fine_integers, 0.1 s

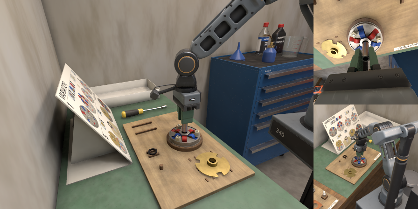R 500 -99 104, 0 0 -100, 17 -99 0, 19. Camera 632 417 403, -7 -90 -42, -99 10 -5
50024,-9861,10374,31255,2709,7,1944

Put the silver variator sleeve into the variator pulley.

50109,-9807,10014,31256,2701,11,1358
